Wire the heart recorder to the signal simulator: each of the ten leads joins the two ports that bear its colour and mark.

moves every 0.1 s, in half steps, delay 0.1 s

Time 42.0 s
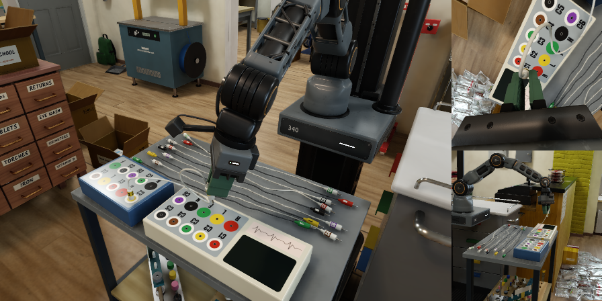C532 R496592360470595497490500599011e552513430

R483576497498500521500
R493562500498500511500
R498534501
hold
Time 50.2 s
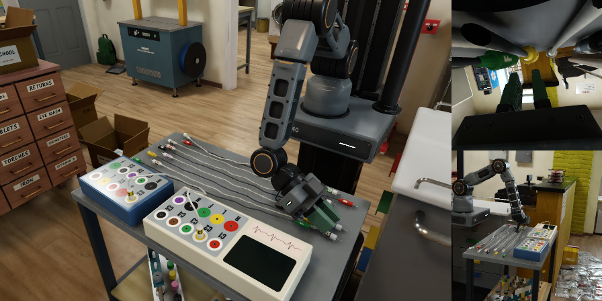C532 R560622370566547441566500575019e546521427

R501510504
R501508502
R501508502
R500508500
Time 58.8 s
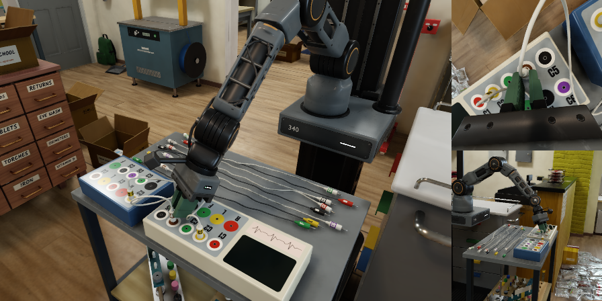C532 R477614370458588476448499585011e541518433

R503540505
R503534505
R502514503505500497500
R502498503502500499500
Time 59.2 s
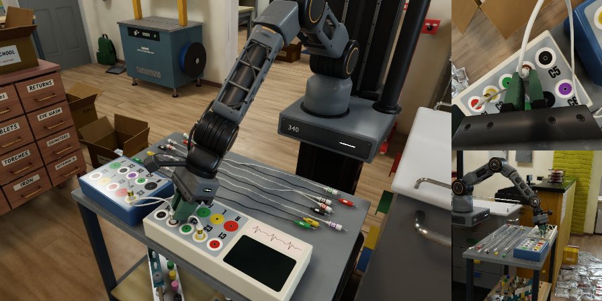C532 R477616370459588476448499586011e540519433

R501496502
hold
hold
R500500500500500500500
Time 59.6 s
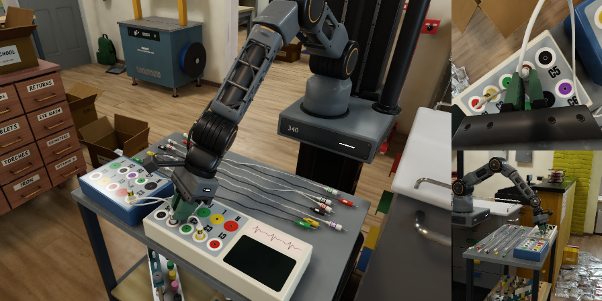C532 R477616370460589477448499586011e540519433

hold
hold
hold
hold
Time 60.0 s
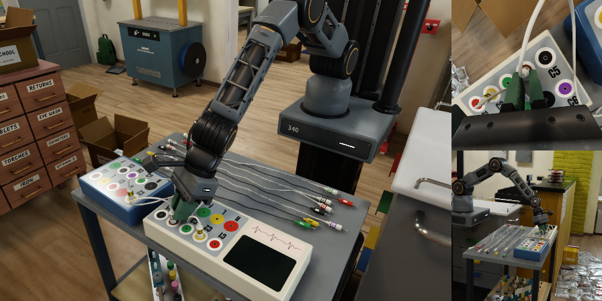C532 R477616370461589477449500586011e540519433

R500500500500500500510
hold
hold
hold
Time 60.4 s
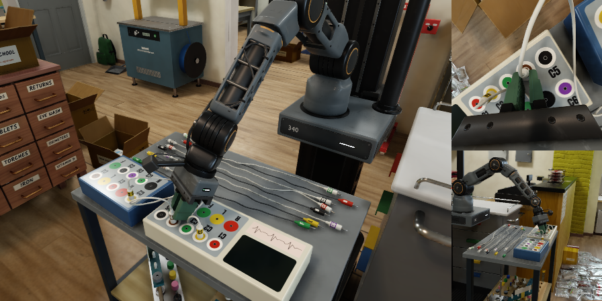C532 R477616370461589477449500586011e540519433

hold
hold
R507480503503500500500
R517440510505500494500
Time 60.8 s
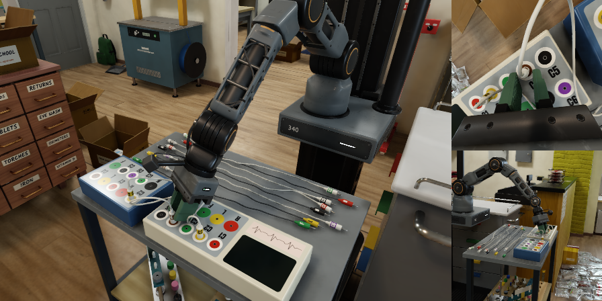C532 R477615370461589477449500586021e540519433

R523408516510500486500
R527396518514500475500
R525398522519498467500
R521402530520494466500
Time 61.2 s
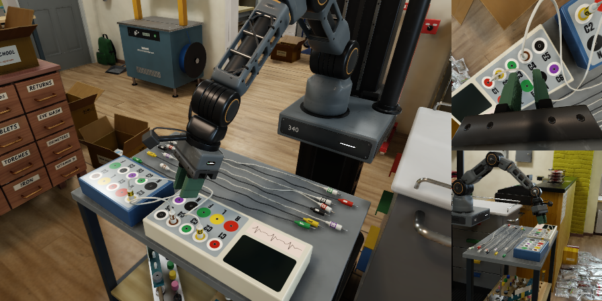C532 R481602373467593482449498586021e544510438

R511420544518486470500
R500448556516478474500
R489472561517472479500
R485490559516468481500
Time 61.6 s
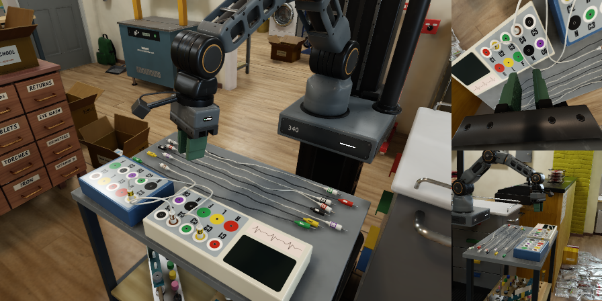C532 R484582382491599495440499580021e544506443

R483500556515468482500
R480506555516468484500
R479508554515468487500
R479512554516466489500
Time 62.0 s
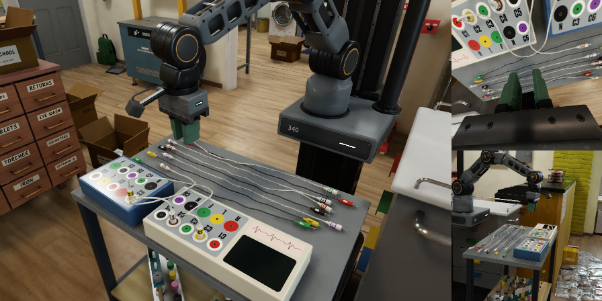C532 R480581395504600506423500563021e540508445

R478512552519468489500
R478514552520468491500
R478514549519468492500
R479512551519468492500
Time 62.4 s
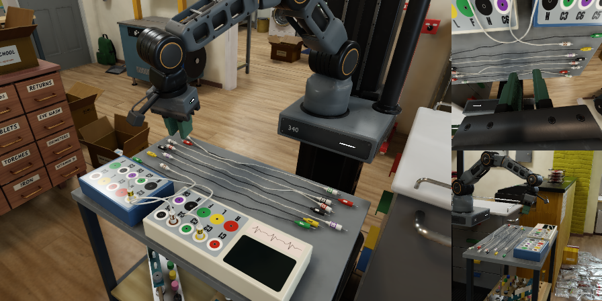C532 R475584406509597520409499542021e535511446

R478512549520466493500
R478512549521466495500
R478514549522468497500
R477512548520468498500
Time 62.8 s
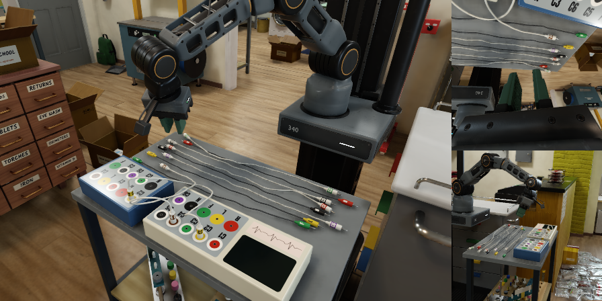C532 R471587417507593536402500518021e532514446

R479514546520468498500
R479514546520468501500
R478516545521468502500
R478516545522466504500
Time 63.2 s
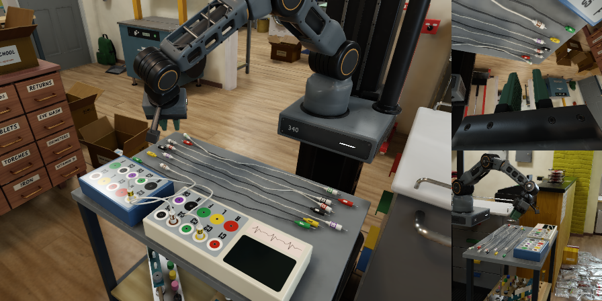C532 R466590427497586551400500494021e531514447

R478520542521466505500
R479522539519468506500
R479526539519468506500
R478530535520468508500
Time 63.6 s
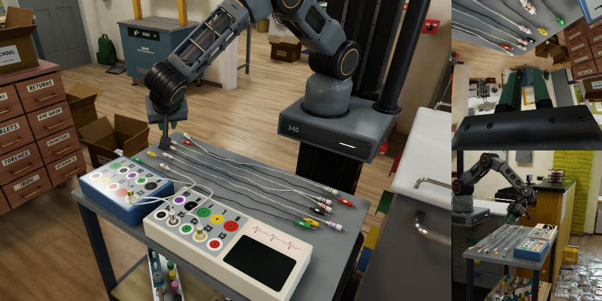C532 R461594437480577561405500469021e532513448

R480534531519468509500
R479536527519466509500
R479540522518466512500
R479544515516468513500
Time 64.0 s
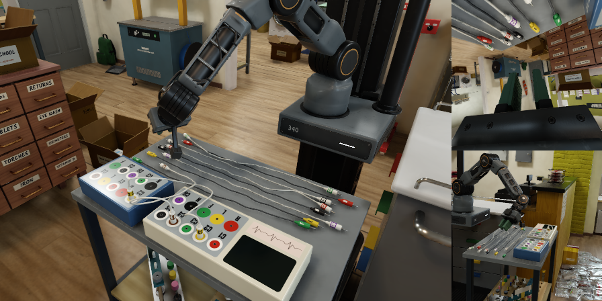C532 R456602444460566564415500447021e531514448

R481548508515468514500
R481550501515466514500
R483556493512466514500
R482562485508470511500
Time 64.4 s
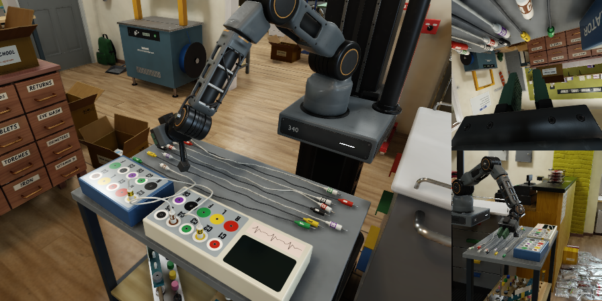C532 R452612446439554558431500428021e527520447

R487552485506480508500
R493526490
hold
hold
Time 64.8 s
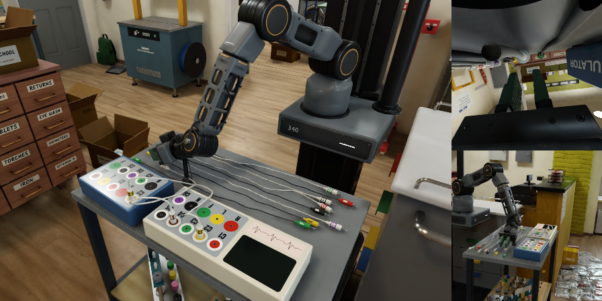C532 R449622444428547551442500418021e524528444

hold
R515498490500504500500
R529498482500506500500
R534498476500508500500
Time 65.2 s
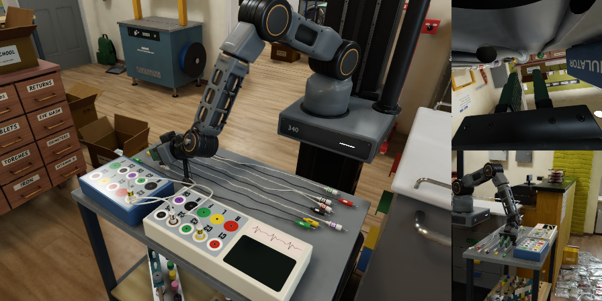C532 R450622443428547552441500419021e525527443

R531500478500508500500
R520500486502506499500
hold
R500500500
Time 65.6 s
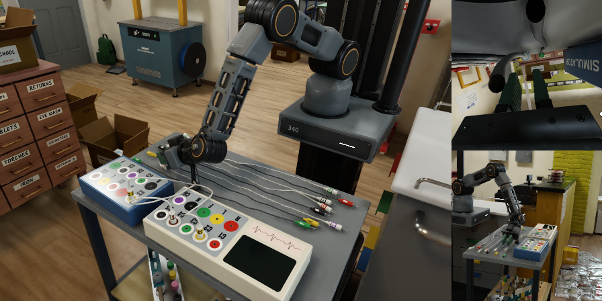C532 R457622438431547555437500422021e527527439

hold
R499502498
R497510495498500501500
R495518493
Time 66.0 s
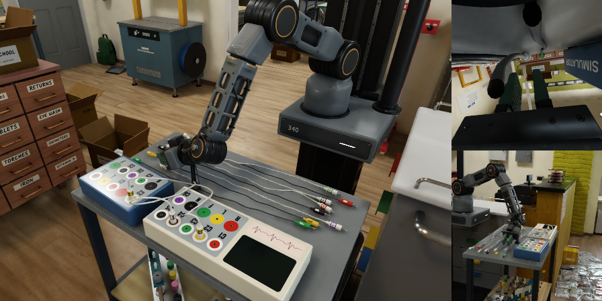C532 R457622438432547556437501422021e527527439

R497520495
R499518498
R499514498
R500510500
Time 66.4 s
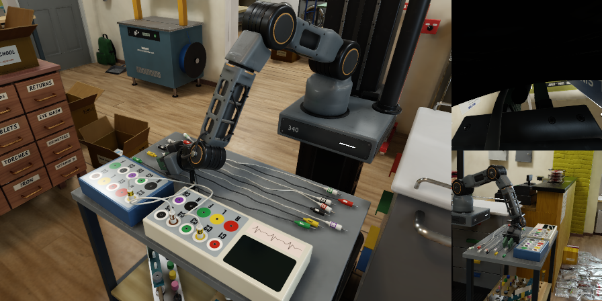C532 R456626437431547556437500422021e526531438

hold
R500502500
hold
hold
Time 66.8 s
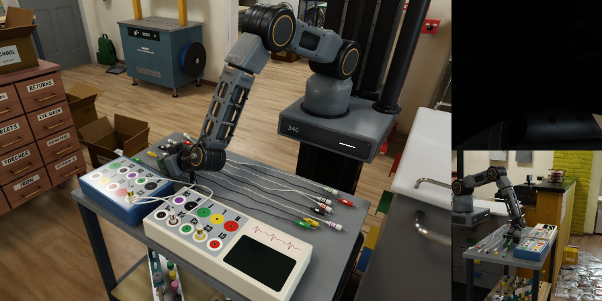C532 R456627437431547555437500422021e526532438

hold
R501500502500500500487
hold
hold
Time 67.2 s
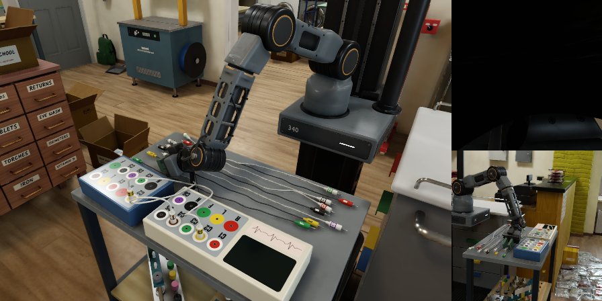C532 R456627437431547555437500422020e526532438

hold
hold
hold
R500494503498500497496
R503472508492500489500
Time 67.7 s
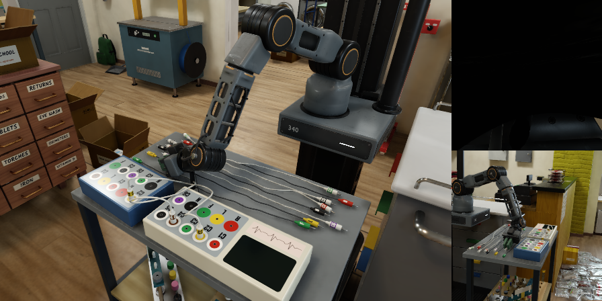C532 R456627437431547555437500422011e526532438

R506452515483500480500
R507444517477500474500
R504444517477500470500
R500446514477500470500
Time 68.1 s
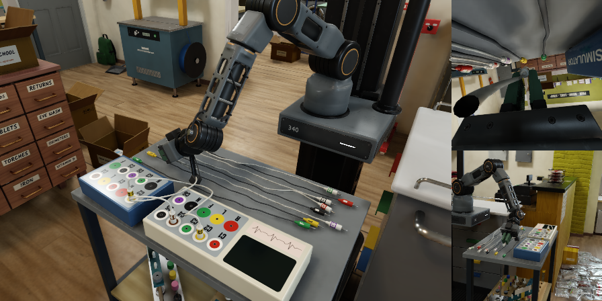C532 R457619440438561549437499422011e529520444

R498446514477502470500
R495446511477502470500
R493446507477500470500
R488448504477500470500
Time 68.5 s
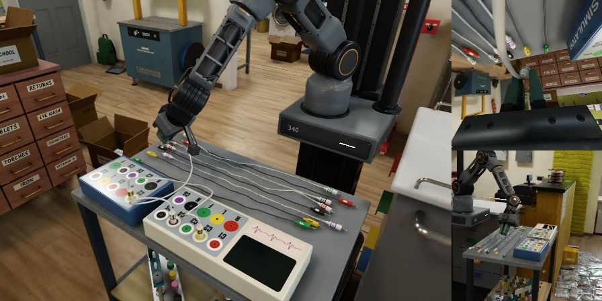C532 R457607443454581537437500423011e533508455

R484448499477502470500
R482454495477508470500
R480458492477516474500
R479466488478522479500
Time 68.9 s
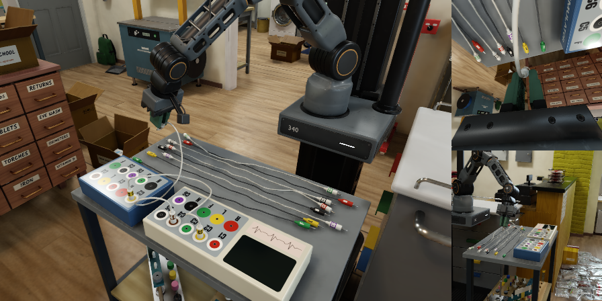C532 R453595443474594522435500424011e533505461

R478472486479524480500
R476476487479526480500
R476478487479526483500
R476480487479526483500
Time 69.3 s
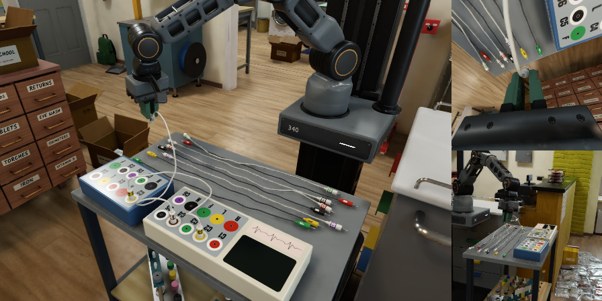C532 R449589440490599511424500435011e527510463

R475482486478528486500
R474486484476528487500
R474486484476526487500
R474488484476526490500
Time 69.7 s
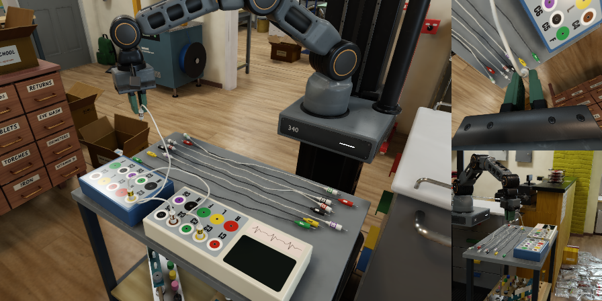C532 R443585437503600493411500454011e521517464

R474490484474526491500
R477492484474526491500
R477492484474528494500
R477492482475528496500
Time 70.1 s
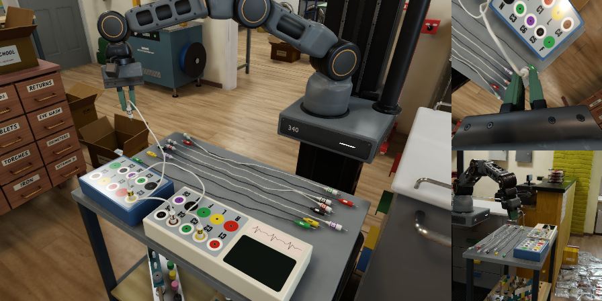C532 R438582434508597476405500470011e516525467

R476492480475528496500
R474494477479530498500
R472494473486534500500
R473494468493536500500
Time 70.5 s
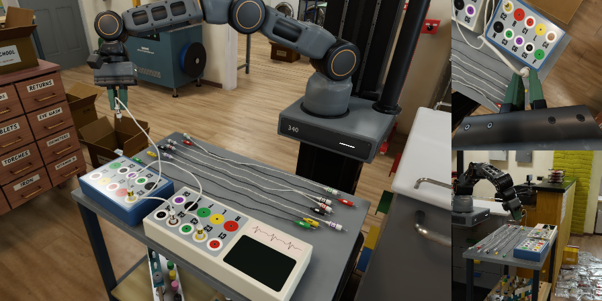C532 R432581429503590456400500494011e514528469

R472498466498538501500
R470506465500538500500
R472510466500538500500
R474520467500538500500
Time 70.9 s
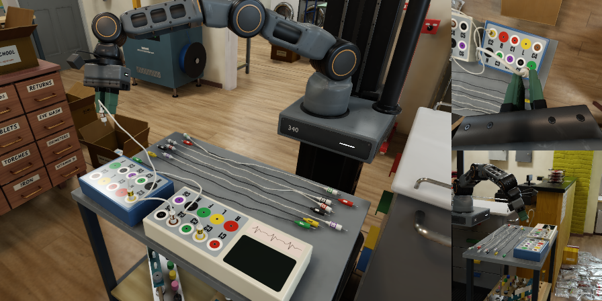C532 R426580422490588454402501522011e513531466

R478528472501538502500
R484540477501538502500
R489552481500534500500
R491574484500526500500
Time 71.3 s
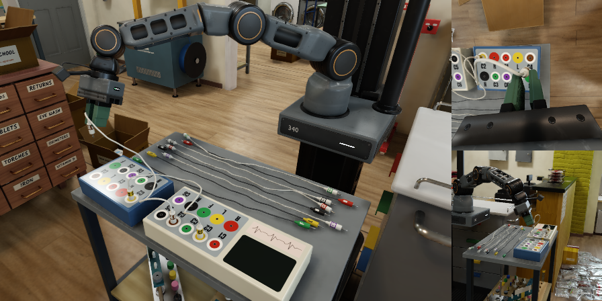C532 R421587416478588459413500549011e513533461

R491592487500516500500
R492590489
R494570492
R497538495
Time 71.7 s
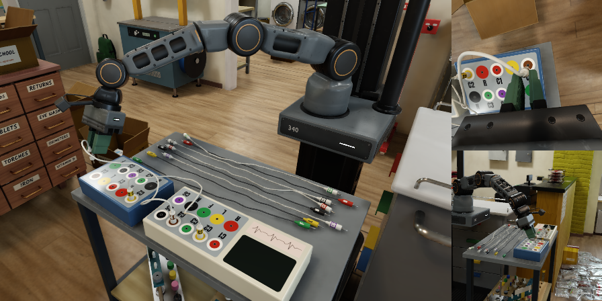C532 R420604413473588462420501560011e511541459

hold
hold
hold
hold
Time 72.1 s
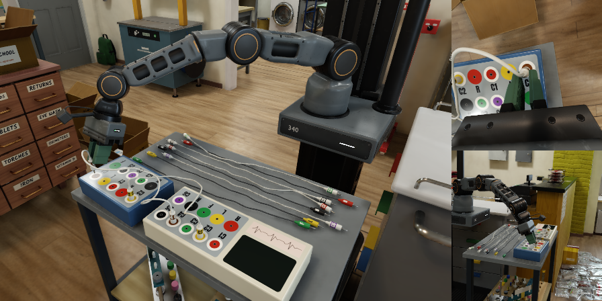C532 R419609412473588462420501560011e511545458

R501504502501500502500
R503508500502500503500
R502512499
R500512500
R500514500
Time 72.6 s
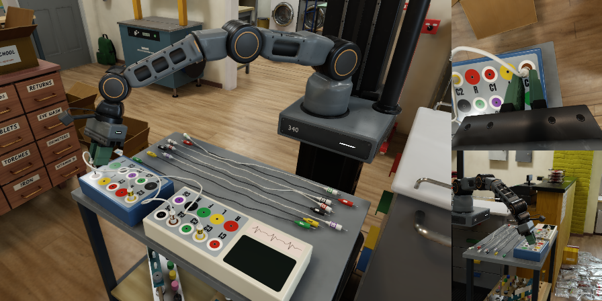C532 R419611412471588463420499560011e511544458

R500514500
R500518500
R500522500
hold
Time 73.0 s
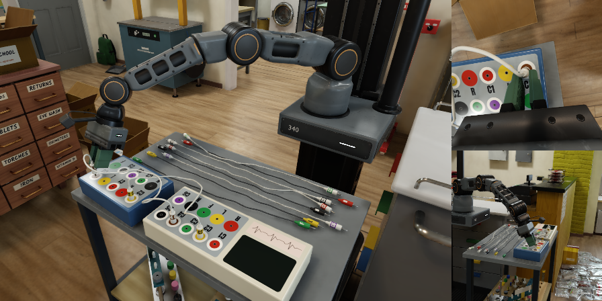C532 R419612412471588462420499560011e511545458

hold
hold
hold
R503520500
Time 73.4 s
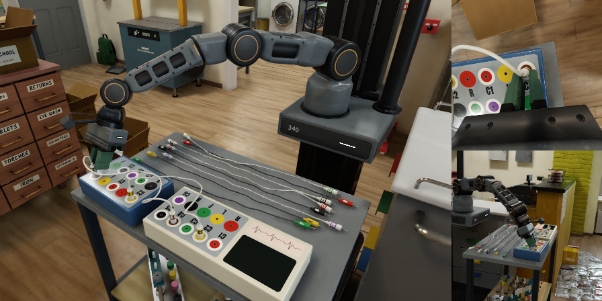C532 R419613412470588462420499560011e510546458

R503528500502500496500
R504536502504500495500
R504544502505500494500
R504552502506500491500
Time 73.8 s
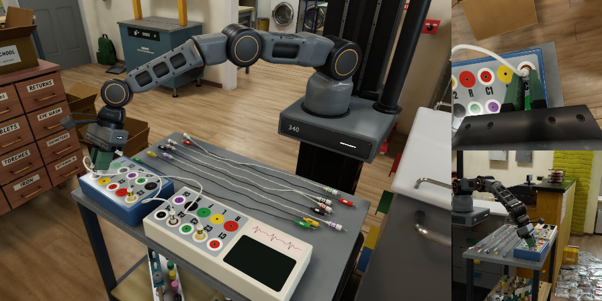C532 R419614412470587462420499560011e510547458

R505558504508500490500
R507558503
R507552503509500491504
R505528504505500494500
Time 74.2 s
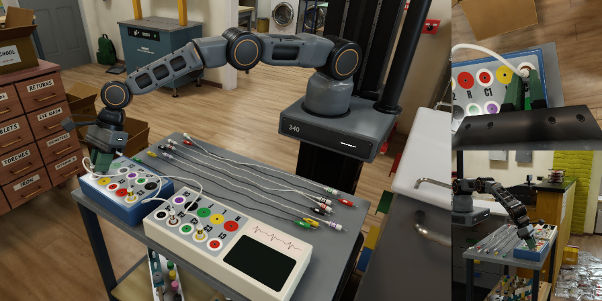C532 R419615412470587461420499559011e510549458

R504506502505500497500
R504502502504500499500
R504500502
hold
